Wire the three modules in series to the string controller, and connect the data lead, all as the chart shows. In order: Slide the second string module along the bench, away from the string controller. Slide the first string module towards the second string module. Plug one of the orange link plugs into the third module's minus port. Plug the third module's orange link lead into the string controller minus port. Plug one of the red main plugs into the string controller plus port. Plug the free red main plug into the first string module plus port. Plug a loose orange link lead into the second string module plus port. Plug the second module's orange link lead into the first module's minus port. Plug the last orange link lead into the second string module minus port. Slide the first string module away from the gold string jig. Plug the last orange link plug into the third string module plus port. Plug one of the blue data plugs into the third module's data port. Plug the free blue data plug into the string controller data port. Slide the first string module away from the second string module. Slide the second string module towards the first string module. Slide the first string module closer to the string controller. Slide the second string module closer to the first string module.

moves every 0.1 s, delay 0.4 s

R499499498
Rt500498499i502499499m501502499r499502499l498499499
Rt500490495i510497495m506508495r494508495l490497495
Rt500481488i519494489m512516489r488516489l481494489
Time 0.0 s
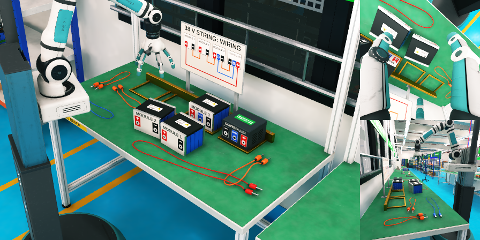C534 R473764758500600500456500590158t500410647i585472647m553573647r447573647l415472647e398650712

Rt500477483i524493484m515520484r485520484l476493484
Rt500481485i519494486m512516486r488516486l481494486
hold
Rt500496496
Ri502499498m501502498r499502498l498499498
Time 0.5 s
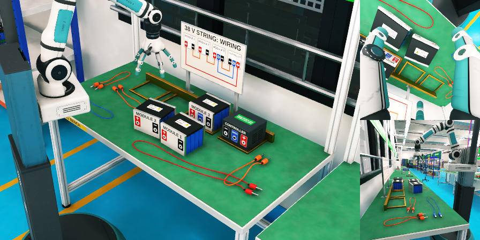C534 R473764758500600500456500590158t500397639i597468641m560583641r440583641l403468641e398649712

hold
R500505500500504500500t500504503i496501502m498497502r502497502l504501502
R500514502500509500500t500507506i492502505m495494505r505494505l508502505
R500526504500516500500t500510509i489503507m493491507r507491507l511503507
R500536506501523500500t500511509i489504507m493490507r507490507l511504507
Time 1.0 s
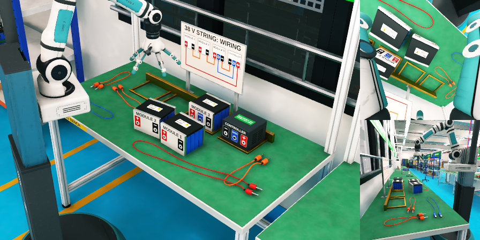C534 R473764758500600500456500590158t500383627i612464629m569595629r431595629l388464629e398649712

R500542507501528500500i493503505m496494505r504494505l507503505
R499545508500529499500t500511506i486505507m492488507r508488507l514505507
R499546508500529499500t500502501i499500501m500500501r500500501l501500501
R499545508501530500500t500503502i498500502m499498502r501498502l502501502
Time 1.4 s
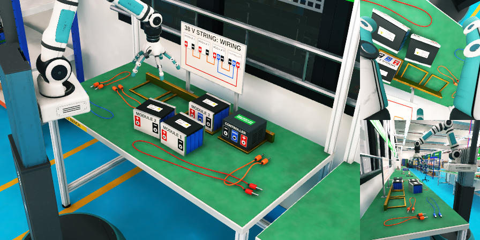C534 R473771759500600499469500595158t500389632i605465633m565590633r435590633l395465633e401651714

R500543507501529500500t500506502i492503504m494492504r506492504l508503504
R500541507500527500500t500521508i470510510m480473510r520473510l530510510
R500534506500522499500t500498499i500501500m499500500r501500500l500499500
R499524504501516499500t500505503i491503504m495493504r505493504l509503504
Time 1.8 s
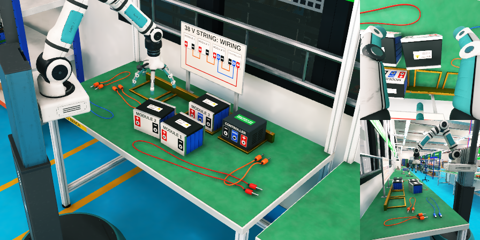C534 R473791763500600500511500599158t500400640i594470640m558580640r442580640l406470640e412657722

R499512501501509500500t500492498i513496496m509512496r491512496l487496496
R500504499t500494498i510496496m507509496r493509496l490497496
R500500498t500492496
hold
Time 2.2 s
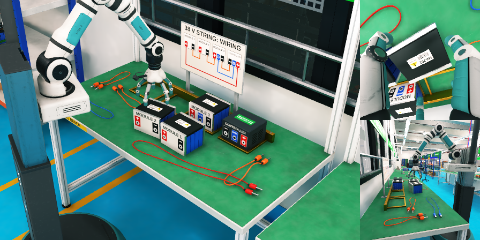C534 R473809767500600499549501587152t500412645i579475647m548566647r452566647l421475647e421666730

hold
hold
hold
R499498498
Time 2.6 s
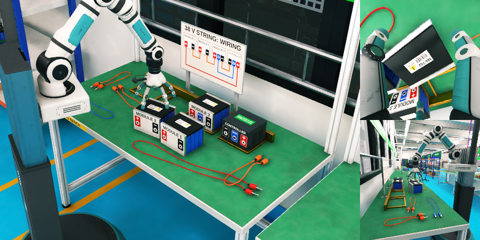C534 R473812768500600500556500583158t500402642i592470642m557579642r443579642l408470642e423668732

hold
hold
R500501498
R500511499500501499500
R501522500
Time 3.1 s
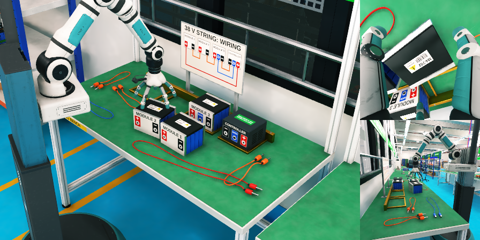C534 R473812767500600500556500583158t500400640i595469641m559581641r441581641l405469641e423668732

R500527501
R500526500
R500522499
R500518498
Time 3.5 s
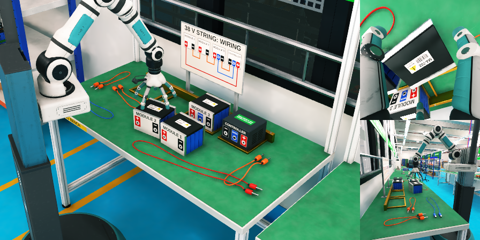C534 R473814767500600500556500583158t500400640i595469641m559581641r441581641l405469641e424669732

R499511498
hold
R499499499
hold
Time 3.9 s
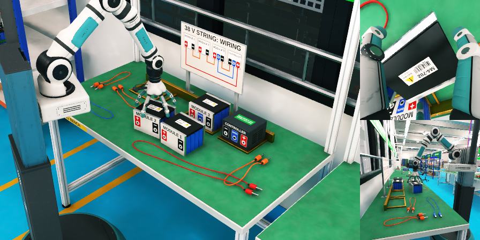C534 R473824768500600500557500582158t500400640i595469641m559581641r441581641l405469641e429676736

Rt500504502i497501501m498497502r502497502l503501501
Rt500507504i494502503m496494504r504494504l506502503
Rt500506504i495502503
Rt500503502m496495503r504495503l503501502
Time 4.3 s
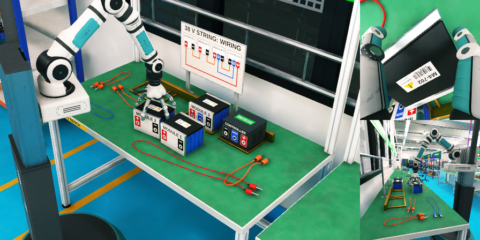C534 R473828768501600500557500582158t500400640i595469641m559581641r441581641l405469641e431678737

Rt500501501i502499499m497496502r503496502l499500500
Rt500502501m497496502r503496502l497499499
Rt500503502l498499499
Rt500503502m497496501r503497501
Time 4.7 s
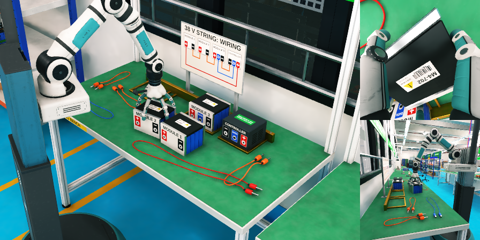C534 R473828768501600500557500582158t500406644i591470643m555576645r445576645l410471643e431678737

Rt500503502m497495501r504495501
Rt500504501m500499500
Rm501501500r499501500
Rt500499499i499501500m499498500r500499500l502501501
Rt500506502i487505506m489485504r509487504l514505506
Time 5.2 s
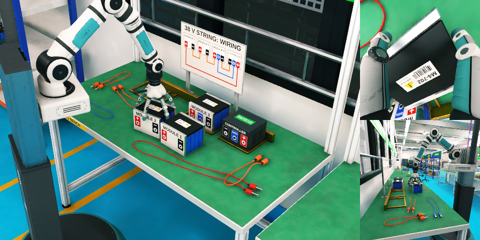C534 R473828768501600500557500582158t500408646i592470642m552572646r448572646l407470643e431678737

Rt500517505i474509509m482474505r518474505l527509509
Rt500524505i466511508m477468503r523468503l536511508
Rt500523505m481471503r519470503l532510507
Rm484471502r515471502
Rm487470502r513470502
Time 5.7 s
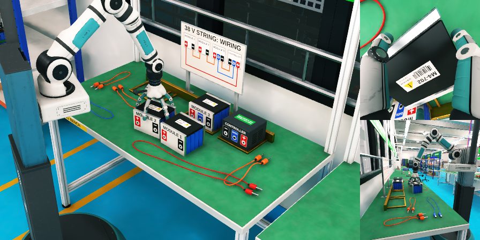C534 R473828768501600500557500582158t500411646i592470642m551570647r449570647l408470643e431678737

Rt500521504m487469502r512469502
R499500500i470508506m488469502
R498500508499502500500
R497500519499505501500m490468502r511469502
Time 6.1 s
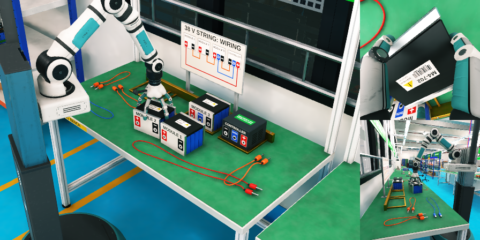C534 R473828768501600501557499582147t500414648i586473645m543566648r457566648l414473645e431677737

R495500532499507501500i470510507m484472502r517472502l532510507
R493500543499508500500
R491501550499508499500
R488501551499508499500
R484501548499506499500
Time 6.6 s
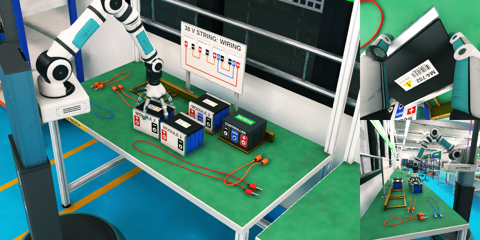C534 R473828770500600501559499581145t500411646i584471645m542563649r456563649l413470644e430678738

R480501546499505499500
R475501544
R471501541
R467501538
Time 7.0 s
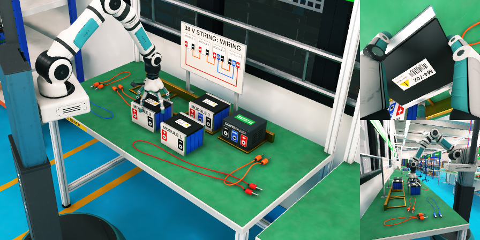C534 R469828786500600501567499574140t500408645i581474647m537561650r462560650l410471643e427681746

R465502536499502498500
R465502534
R467502530
R474502524
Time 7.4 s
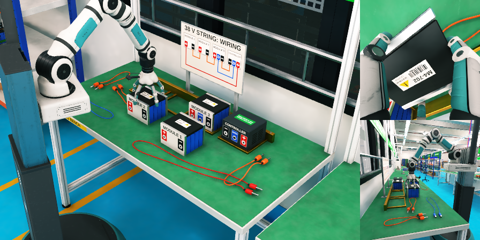C534 R461828802499600501569500572140t500409645i580476647m535562650r463561650l409471642e422684754

R480502519
R487502512
hold
hold
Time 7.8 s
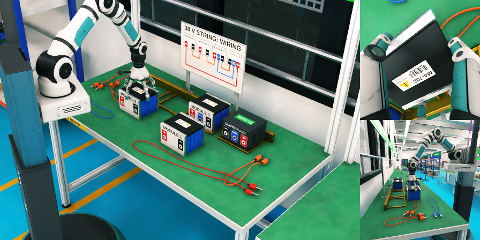C534 R449828814499600501570500572140t500410645i580477648m534563650r463561650l408472642e415686760

hold
hold
R497502503
R499502504
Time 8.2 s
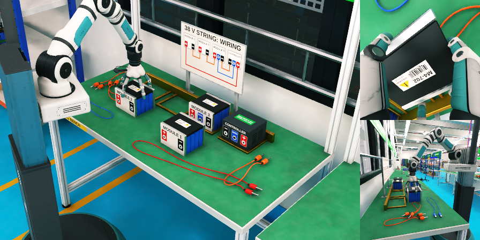C534 R445828819499600501570500572140t500410645i580477648m535563650r463561650l408472642e413686762

R500502506
R502502508
R503502509
R499500498500500500500
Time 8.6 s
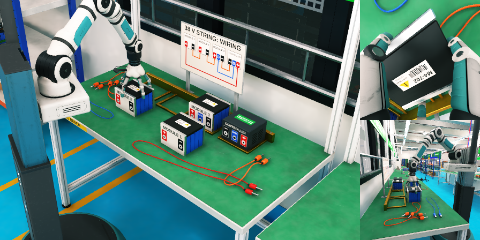C534 R445828819499600501570500571140t500410645i580477648m535563650r463561650l408472642e413686762

hold
Rt500525506i473505504m490473500r509474500l535509509
hold
hold
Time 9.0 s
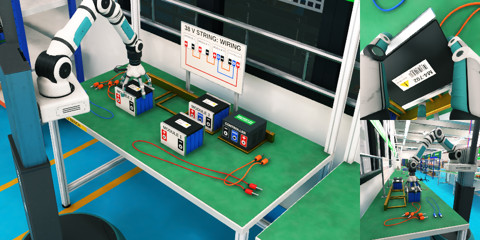C534 R445828820499600501570500571139t500409645i580476647m535562650r464561650l409472642e413687763

hold
R499500498
R500500500
R502500502t500524506i472506504m488472500r508472500l535507508
R503500504
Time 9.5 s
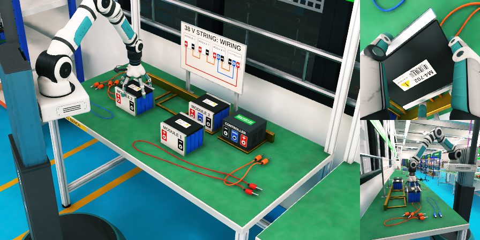C534 R445828820499600501570500571140t500411646i581477647m537563650r465562650l410474643e413687762

R504500505499500499500
R505500507i473508505m489475501r507474501
R506500509
R506500510
R506500509
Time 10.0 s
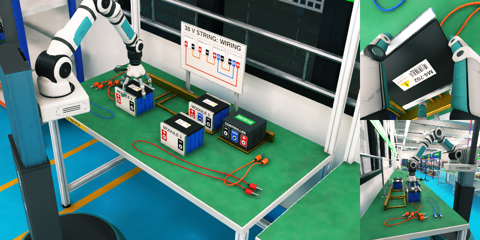C534 R446828820499600501570500571139t500409645i581476647m536562650r465561650l410473643e413687763

R506500508499500499500
R506500507t501527507l534508509
R500499499500500500500i473508505m490475501r508476500l535510509
R499499499
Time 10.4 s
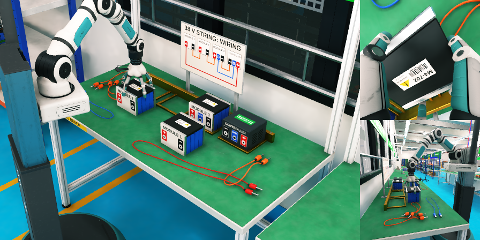C534 R447828822499600501570500571139t500408645i581475647m536561650r465561650l410472643e414689763

Rt500526507i473507505r509475500
hold
Rm489473500r508474500
hold
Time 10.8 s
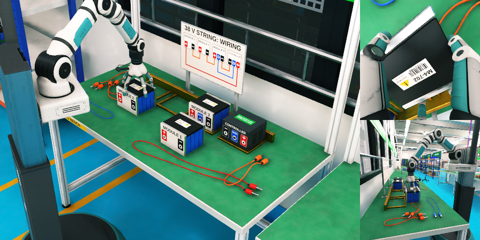C534 R447828822499600502570499572139t500408645i581475647m536561650r466560650l410472643e414689763

R500495500499500499500t500515505i484504504m493484501r507485501l521505507
R500484500t500503501i497501501m499497501r501497501l504501502
R503471495t500499500i500500501m500501500r499500500l499500500
R512462482i500499500m501500500r498500500l499499499
R522470465t500499500i499499500m502501500r498501500
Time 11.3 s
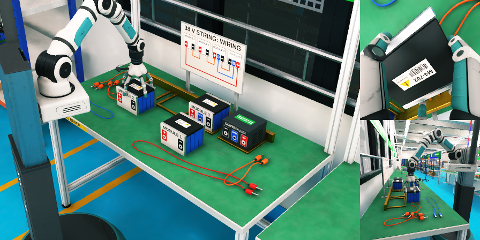C534 R447828822499600501570500571139t500409645i581475647m536561650r466561650l410473643e414689763

R530484454t500497499i504498499m509507499r491508499l494497496
R534494450t500496498i508496497m515513496r484513496l490495494
R535497448499501500500t500494497i510495495m517515493r481516493l487494492
R534497448t500493496i509496495m514513492r484513492l489495493
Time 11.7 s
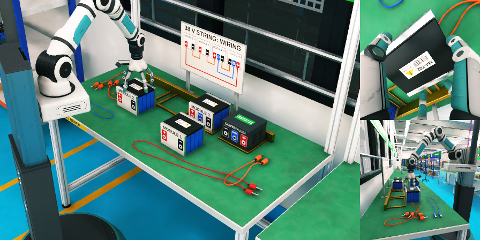C534 R448820821500600501570499572139t500408645i583476647m536562650r466561650l410473644e413682759

R534497447t500495497r490509493
R534496447t500498498m505505496l498499498
R534496448i502499499r497502498l501500500
R534497448t500501500m502501499l502501501
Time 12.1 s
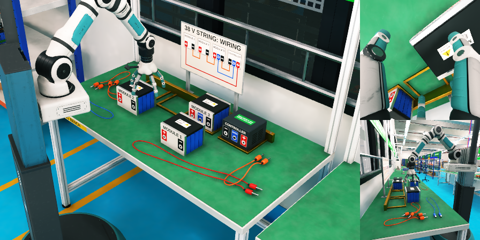C534 R464814799500600500570500571158t500404643i589472645m549572647r452572648l401469638e419675747

R535497448l503501501
R535497448l503501502
R534497448499501499500l503501502
R533497448l503501502
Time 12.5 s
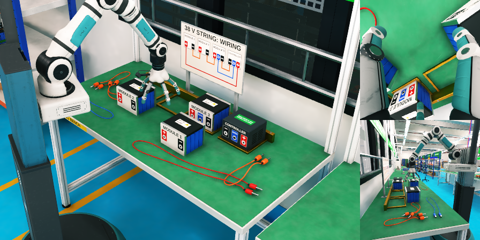C534 R479813776500600500570500571158t500399640i594470641m558581641r443580641l396466634e426673736

R532497451l503501503
R528497457
R520498469l503501503
R512498481l503501502
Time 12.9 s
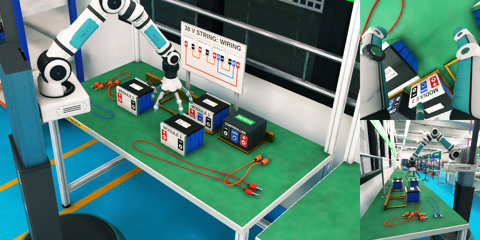C534 R494812753500600500571500571158t500400640i595469641m559581641r441581641l399467636e433673725

R505498491l503501502
hold
Rl502500501
hold
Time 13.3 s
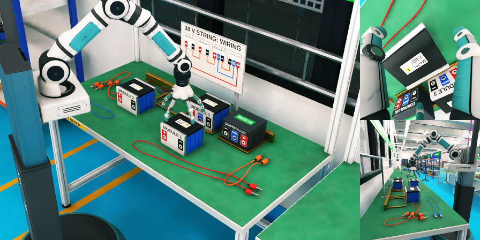C534 R506811735500600500571500570158t500400640i595469641m559581641r441581641l401468638e438675716

hold
hold
R499500500
hold
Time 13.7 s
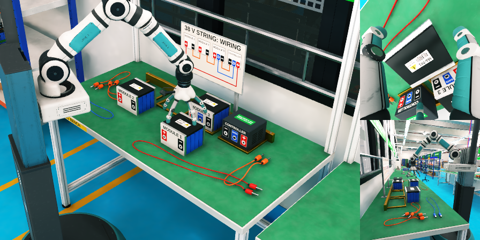C534 R508811733500600499571500570158t500400640i595469641m559581641r441581641l404469640e439675715

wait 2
R500511499
R501524499
R501529499
R500527500501499500500
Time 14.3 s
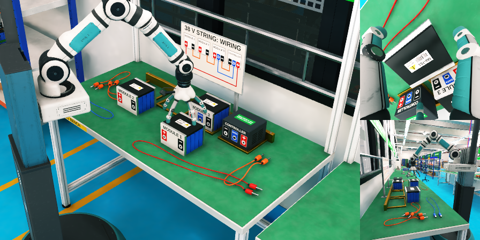C534 R507811733500600499571500570158t500400640i595469641m559581641r441581641l405469640e439675715

R499523499
R499519499
R499511499
hold
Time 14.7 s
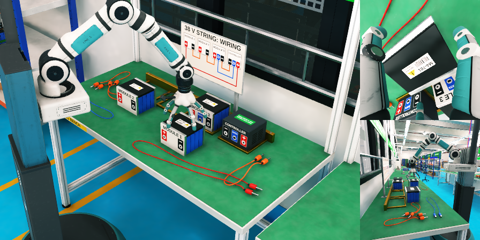C534 R508820733500600499571500570158t500400640i595469641m559581641r441581641l405469640e443680716

hold
hold
Rt500501501i496501502m498497502r502498502l501500501
Rt500504503i493502504m496494504r503495504l504501503
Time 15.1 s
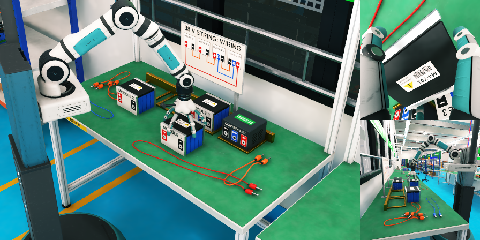C534 R508829733500600500570500571158t500400640i595469641m559581641r441581641l405469640e447686717

Rr504495504
Rt500505503i495502503m496495503r504494504l505502503
Rt500504502i500500499m497496503r504494503l505502503
Ri501500499m497496502r504494502l501501500
Rt500503501r504495501
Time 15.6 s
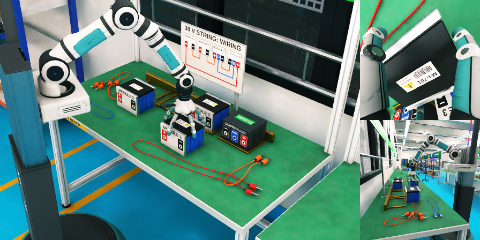C534 R508828733500600500570500571158t500401641i593470642m558579642r442579642l406469641e447686717

Rt500503502m497496501r499501500
Ri501499500m499499501l499500500
Rt500503501l498499499
Rt500504501
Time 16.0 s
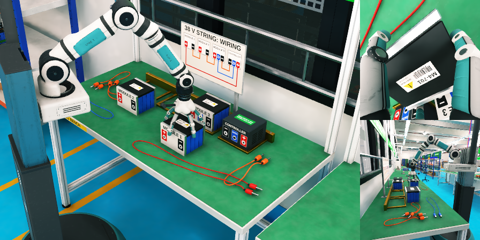C534 R508828733500600500570500571158t500407645i591471643m554574646r447573646l409470644e447686717

Rm500499500
Rt500502500m500499500
hold
hold
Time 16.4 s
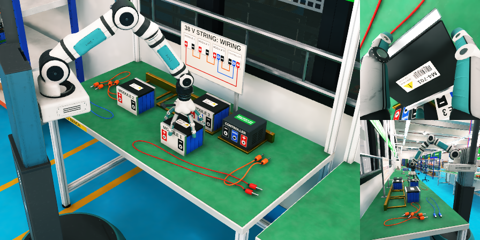C534 R508828733500600500570500571158t500412647i593470643m553573647r446574646l408470642e447686717

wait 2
Ri491503504m495493503r505493503l506502503
Rt500509503i478507508m487481506r514481506l519506507
Rt500519505i465511509m478470506r522469507l532510509
Rt500521505i464512508m478469505r521470505l533511508
Rt500521505i467511507m483472504r516474504l531510507
Rt500522505m488473504r512475504
Rt500522504i468509507m490472503r510474504l531509507
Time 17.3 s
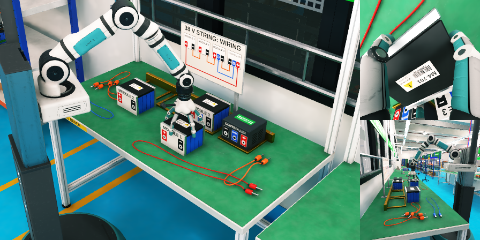C534 R508828734500600500570500571153t500414647i587471645m548568648r451568648l412471644e447685717

Rt500521504m491472503r509474504
R499501501
R493501507m492471503r508473504l531508507
R486501516
R477501527i468511506m485472503r517473503l532511507
R468501535
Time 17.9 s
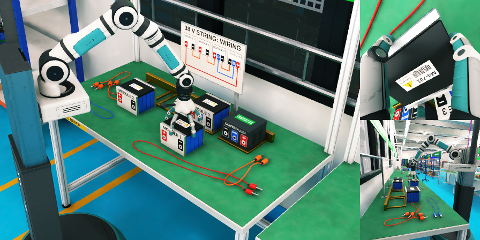C534 R508828733500600501570499571147t500414647i586472645m544566649r456566649l414472645e447685717

R464501540
R464502540
R465502539498501499500i472509505l535510509
R465502538
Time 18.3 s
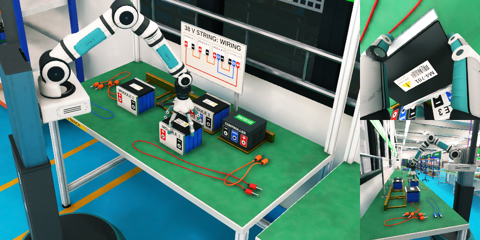C534 R505828737500600502570499571146t500413646i582472647m540565650r453565649l410470643e445684719

R465502538
R465503539
R466503540
R470503541
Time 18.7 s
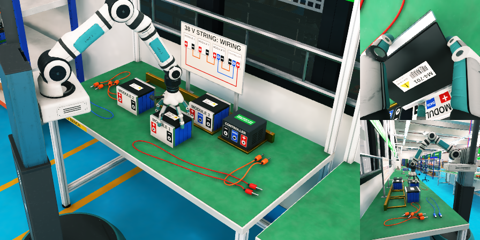C534 R493828753499600501570499572142t500413647i579475647m536565650r460564650l408472642e440681728

R486503540
R503503537
R513502531
R515502525
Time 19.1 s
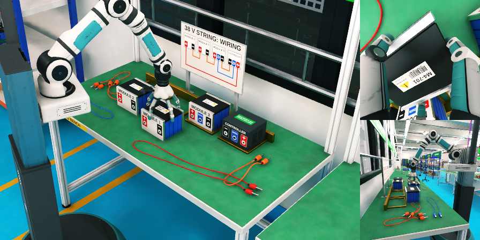C534 R481828768499600501570500572141t500412646i578476648m534565650r461563650l406471641e434680736

R512502517
hold
hold
hold
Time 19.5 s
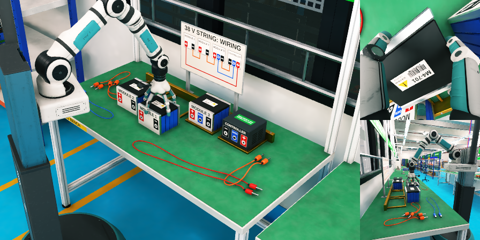C534 R479828780499600501570500571139t500408645i578474648m535561651r464560651l407469641e432683742

R503502504
R504502504
R506502507
R507502508
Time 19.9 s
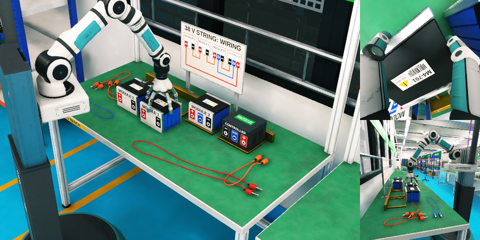C534 R481828783500600501570499571139t500408644i579474648m536560651r465560651l407469641e433685744

R507502508
R507502507
R507502507
R507502506
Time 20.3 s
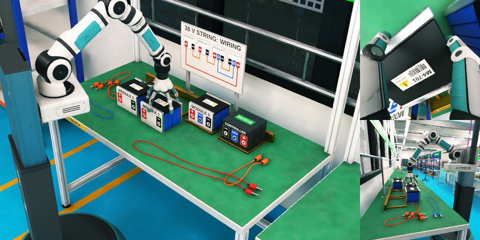C534 R482828784500600501570499571139t500408644i579474648m536560651r465560651l407470641e433685744

R507502506
R506502505
hold
hold
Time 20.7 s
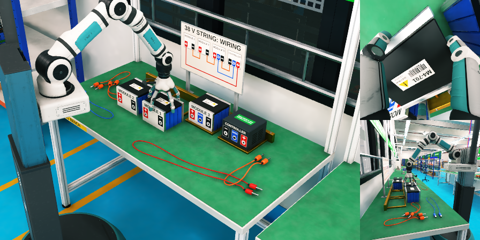C534 R484828786500600501570499571139t500408644i579474648m536560651r465560651l408470641e433687745

R505492506t500519506i481507504m493485501r506486501l525508509
R504481506t500505502i494502502m498495501r501496501l507502504
R504466506499500499500t500499500i500499500m501500500r499500500l500499500
R503457505i501498500m502502500r498502500l499499499
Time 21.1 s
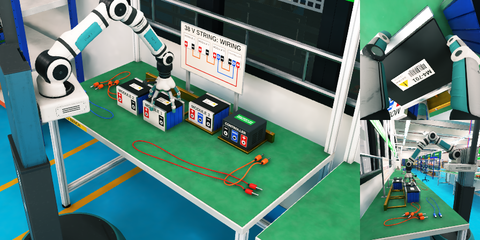C534 R484828786500600501570499571139t500407644i579473648m536560651r466560651l408470641e434687745

R501465501i502498500m504505500r497505500l497498498
R499478498t500497499i508498498m512512497r488512497l492498495
R500489498t500495497i511497495m516515493r482515493l489497492
R500496499t500493495i513496493m517517490r481517490l486496491
